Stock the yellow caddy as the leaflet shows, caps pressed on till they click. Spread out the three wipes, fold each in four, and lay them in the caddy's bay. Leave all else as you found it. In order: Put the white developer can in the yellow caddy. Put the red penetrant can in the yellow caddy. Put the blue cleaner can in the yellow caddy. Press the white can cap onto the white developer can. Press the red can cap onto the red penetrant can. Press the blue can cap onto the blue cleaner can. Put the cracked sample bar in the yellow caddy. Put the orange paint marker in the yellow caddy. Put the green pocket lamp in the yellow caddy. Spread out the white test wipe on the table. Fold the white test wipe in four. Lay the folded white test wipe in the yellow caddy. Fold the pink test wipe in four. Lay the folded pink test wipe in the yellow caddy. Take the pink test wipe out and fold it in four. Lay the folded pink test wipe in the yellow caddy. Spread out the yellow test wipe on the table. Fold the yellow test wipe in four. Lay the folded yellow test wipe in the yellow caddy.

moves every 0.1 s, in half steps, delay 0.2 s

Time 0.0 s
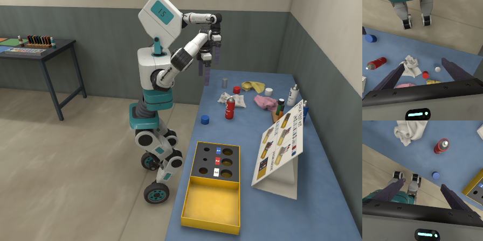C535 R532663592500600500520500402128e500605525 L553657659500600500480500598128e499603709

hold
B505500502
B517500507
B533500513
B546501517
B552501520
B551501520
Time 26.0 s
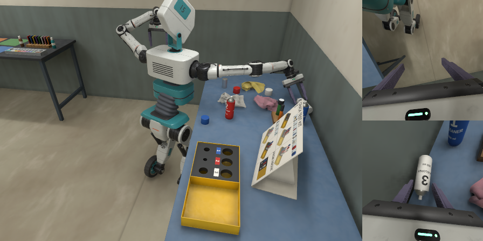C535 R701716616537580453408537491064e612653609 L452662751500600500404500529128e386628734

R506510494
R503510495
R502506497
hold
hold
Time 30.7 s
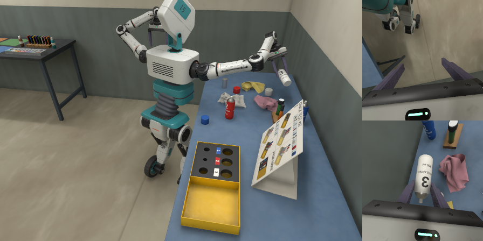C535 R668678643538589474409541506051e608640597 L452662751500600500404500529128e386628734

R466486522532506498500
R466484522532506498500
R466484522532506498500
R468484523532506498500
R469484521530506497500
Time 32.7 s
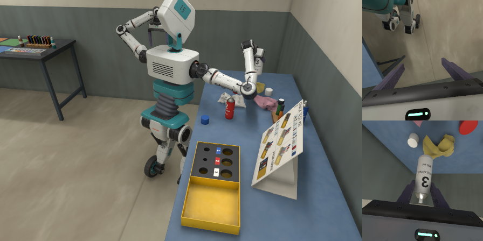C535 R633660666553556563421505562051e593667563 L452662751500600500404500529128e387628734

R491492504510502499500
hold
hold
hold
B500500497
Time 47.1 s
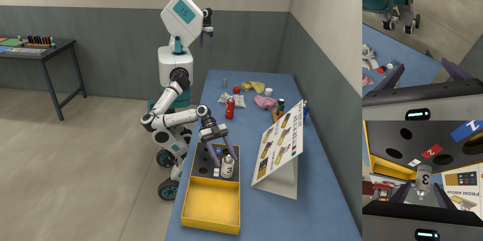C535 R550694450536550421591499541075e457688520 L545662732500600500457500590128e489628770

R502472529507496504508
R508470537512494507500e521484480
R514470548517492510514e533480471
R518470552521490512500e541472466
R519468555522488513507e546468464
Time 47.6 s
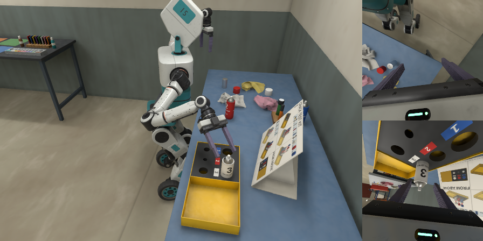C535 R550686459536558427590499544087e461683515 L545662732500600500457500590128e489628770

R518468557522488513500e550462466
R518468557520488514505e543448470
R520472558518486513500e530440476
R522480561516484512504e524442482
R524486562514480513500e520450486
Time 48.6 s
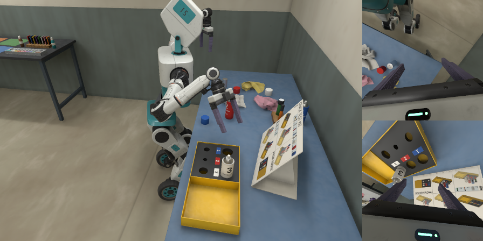C535 R561674492536584460572503570112e477659504 L545662732500600500457500590128e489628770

R524496565507476508500e525466496
R524496565508476510504e531472495
R523496567508476510500e535474495
R523496567508476510503e540478495
R524496565508476510500e546480497
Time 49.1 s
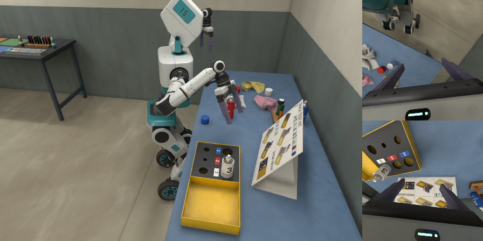C535 R568673510536590474554503584120e485650503 L545662732500600500457500590128e489628770

R523496564508476510504e550488497
R521496563508476510500e557496498
R519496562507478508500e566510499
R513500549504484505500e560520500
R506502534502488504500e538518502
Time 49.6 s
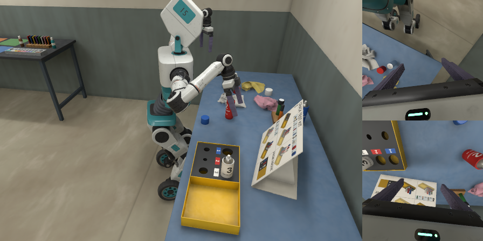C535 R574672528531594488533501594127e501649502 L545663732500600500457500590128e489628770

R502500524502490501500e527508504
R502502524501492503500e521504503 Le500500500
R501504533501490503500e503482502
R498510547502486504500
R496508555502482504500
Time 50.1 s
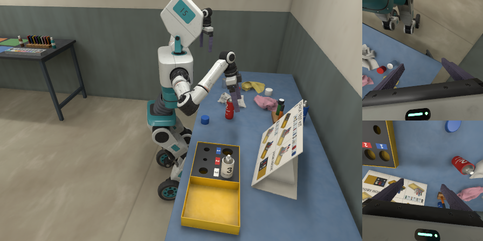C535 R575673537529595492523501597127e508650503 L545662732500600500457500590128e489628770

R496508558501482503500
R496510558501482503500
R495512557502482504500
R494512554502482504500
R496510555501482503500
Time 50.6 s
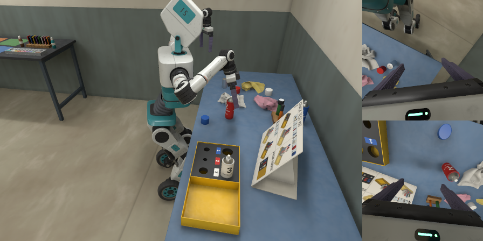C535 R574676552527596497507501600127e505633506 L545662732500600500457500590128e489628770

R495510557501482503500
R494510554502482504500
R495510553502482504500
R496512555501482503500
R497510554501484503500
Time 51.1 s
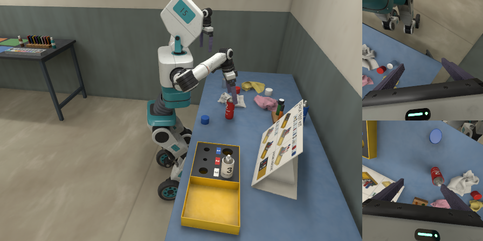C535 R572678566523597501492501600127e507623510 L545662732500600500457500590128e489628770

R496508546503486502500
R496506535503488502500
R497504521502492501500
R500502512
hold
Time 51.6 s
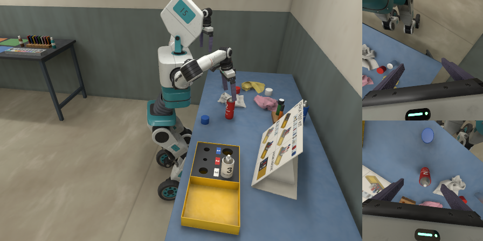C535 R571681580520598505477500597127e512614517 L545662732500600500457500590128e489628770

hold
hold
R500504500
R502510501500500500496
R503520502
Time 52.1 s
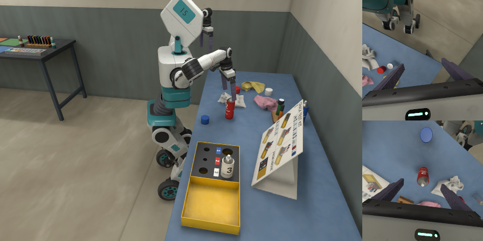C535 R571681581520598505476500597127e512614517 L545662732500600500457500590128e489628770

R505526503500500500492
R505530503
R507530504500498500497
R504532505
R504532505500500500496
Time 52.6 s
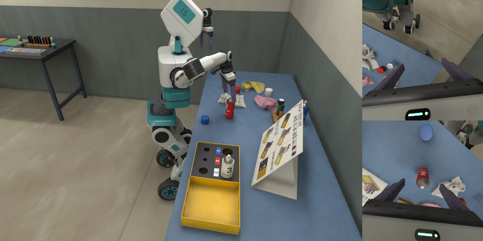C535 R572687581520598505476500597119e514614518 L545662732500600500457500590128e489628770

R505530503e516506500
R507530504500500500494e516508500
R507530504e515504502
R505530503500500500491
R505528503
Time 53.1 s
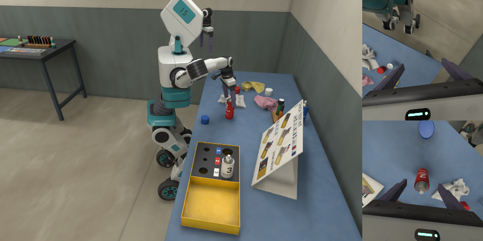C535 R574696583520598505475500597106e519615519 L545663732500600500457500590128e489628770

R506528501501500498492
R506526501
R503524502500500500491
R503522502
R504518500
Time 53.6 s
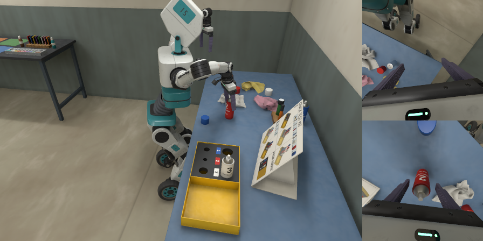C535 R575704583520598505475500597081e523615520 L545662732500600500457500590128e489628770

R503514499
R502508501
hold
hold
hold
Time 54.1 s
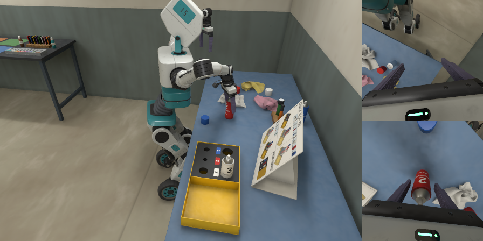C535 R576708583520598505475500597080e525615521 L545662732500600500457500590128e489628770

R500500500500500500460
R500500500500500500460
R500500500500500500460
hold
R500500500500500500460
R500502500500500500490
R500502500500500500490
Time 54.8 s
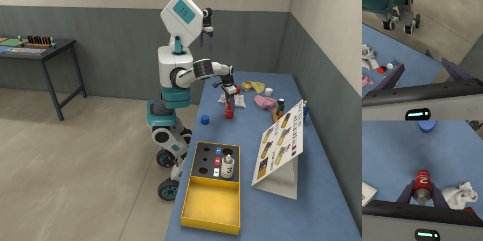C535 R576708583520598505475500597052e525615521 L545662732500600500457500590128e489628770

R500502500500500500490
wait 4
R500496500
R500490500
R500480500
R500472500
R501466498
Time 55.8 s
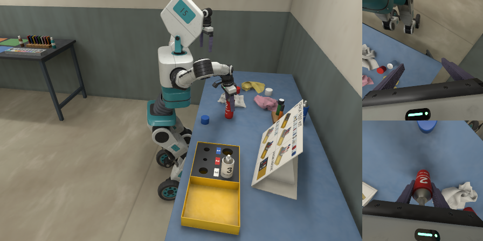C535 R576707583520598505475500597052e524615521 L545662732500600500457500590128e489628770

R500466496500502500500
R501468487500506500500
R501472475500510500500
R497474457500516500500
R497476445500522500500
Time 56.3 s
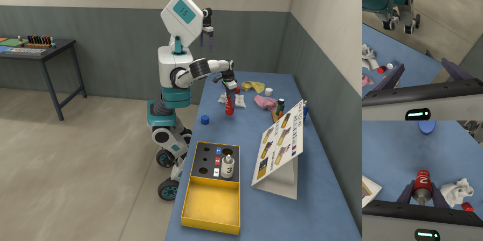C535 R576698581520598505478500598052e519615518 L545662732500600500457500590128e489628770

R498476441500524500500
R498476436498524499500
R496478435497526501500e469540473
R496478435497526501500e474538478
R499476434497526501500
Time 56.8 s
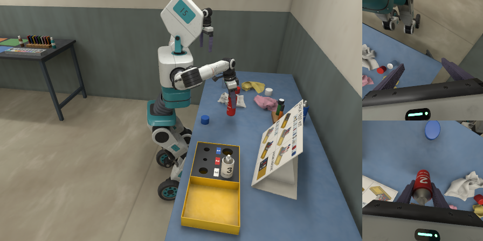C535 R575692566521598501499499600052e509625510 L545662732500600500457500590128e489628770

R498476436497526501500
R495480437499526502500
R492482435500526500500
R488488433498528499500
R484492433497530501500
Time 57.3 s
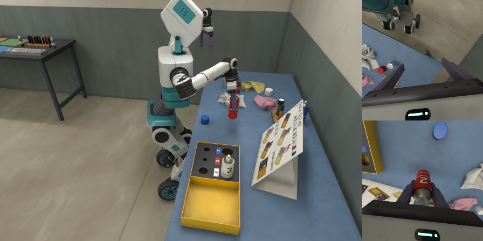C535 R574686548520598496523499597052e502635505 L545662732500600500457500590128e489628770

R482496432497530501500
R481500433497530501500
R480500435497530501500
R480500435498528499500
R480500435500528500500
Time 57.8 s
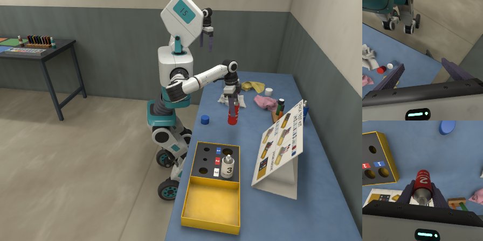C535 R570685530518598490549500587052e490634506 L545662732500600500457500590128e489628770

R480500435500530500500
R479500437499530502500
R479498437497530501500
R479500437498530499500
R481500438500528500500
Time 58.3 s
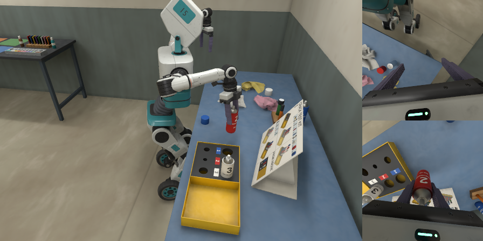C535 R565686514515598486569500572052e482630508 L545662732500600500457500590128e489628770

R480500440500526500500
R480502442497526501500
R483502450497522501500
R484506456500516500500
R484508460500512500500
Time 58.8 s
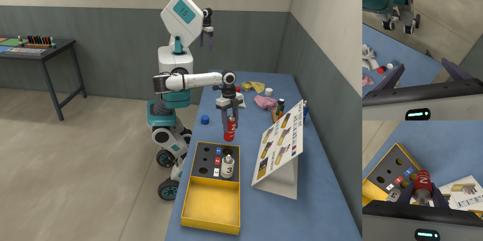C535 R559686496510598482587500550052e478628511 L545662732500600500457500590128e489628770

R484506463498512499500
R486506464498512499500
R485508466500510500500
R485508466499510502500
R487506467499510502500
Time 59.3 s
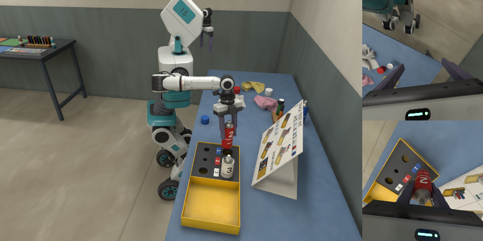C535 R555689485509598481592499539052e476627511 L545662732500600500457500590128e489628770

R489506468500510500500
R488506472500508500500
R492504482498506499500
R495500488
hold
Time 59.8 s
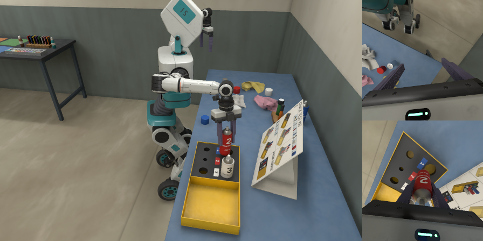C535 R552691477506598481595500531052e476628511 L545662732500600500457500590128e489628770

hold
hold
R499500497
R501500491
R504502486
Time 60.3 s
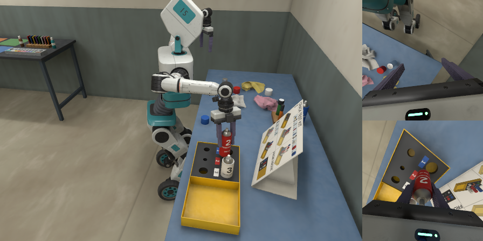C535 R552691475506598480595500530052e475628511 L545662732500600500457500590128e489628770

R505502480
R507504476
R505504475
R505504475
R506504478
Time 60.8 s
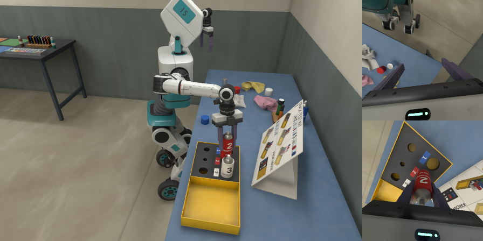C535 R553692470506598480595500530052e478629510 L545662732500600500457500590128e489628770

R504504481
R504506486
R501508494
R499508497
R500508500
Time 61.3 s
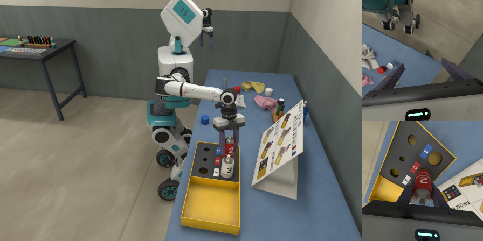C535 R554694465506598480595500530052e481630509 L545662732500600500457500590128e489628770

R500510500
R500510500
R498510499e500510496
R499512497e500510496
R499512497
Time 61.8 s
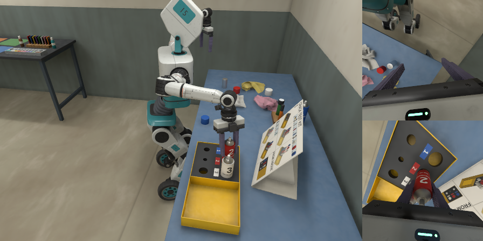C535 R554697466507598481595500530052e480631508 L545662733500600500457500590128e489628770

R499504497
R499502497
hold
hold
hold
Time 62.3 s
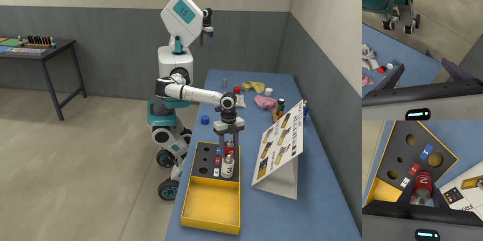C535 R554699466507598481595499530052e480632508 L545662732500600500457500590128e489628770

R499500497
R499504497
R499508497
R498512496
R499514497
R499516497
R499516497
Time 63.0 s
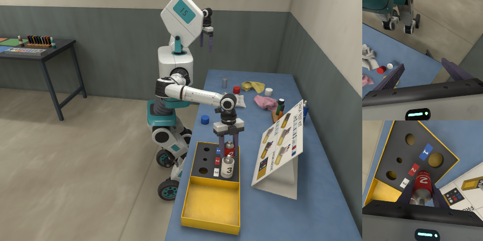C535 R554701466507598481595499530052e480632508 L545662732500600500457500590128e489628770

R499514497
R499514497
R498512499
R498508499
R499502497
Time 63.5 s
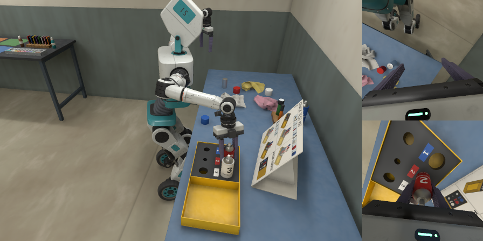C535 R554706466506598481595500530052e481633508 L545662732500600500457500590128e489628770

R499500497
hold
hold
R499500497500500500518
hold
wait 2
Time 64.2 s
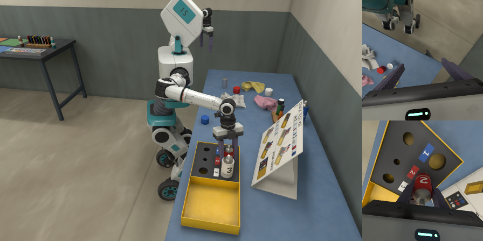C535 R554706466507598481595499530052e481633508 L545662732500600500457500590128e489628770

hold
hold
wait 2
R499494502
R500486504
R499476506
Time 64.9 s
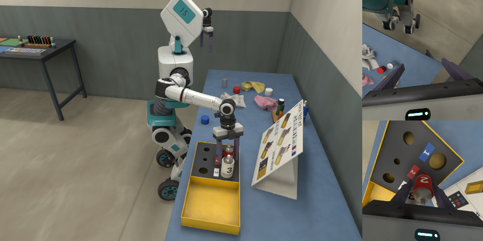C535 R554706465506598481595500530070e480633508 L545662732500600500457500590128e489628770

R499466506
R498460508
R497458510
R497456510
R498456508
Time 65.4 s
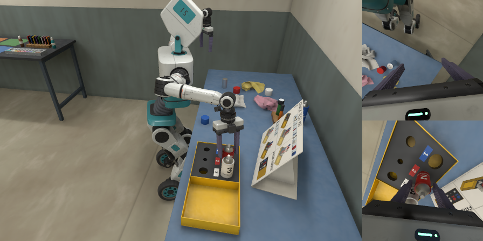C535 R553697467507598480595500530070e479630509 L545662732500600500457500590128e489628770

R498456508
R497458510
R500460512500498500500e499496502
R505466515498496499504
R514474524495488497500
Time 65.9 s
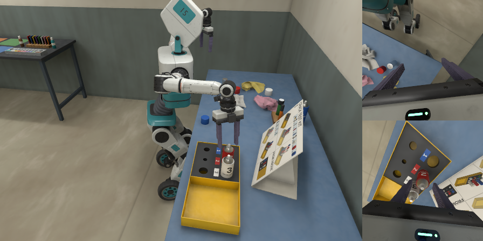C535 R553684470507598480595500531070e479628510 L545662732500600500457500590128e489627770

R521482535494480494508
R528488544492474490500
R534494550490470489511
R537498552492470490500
R537496552492470490503
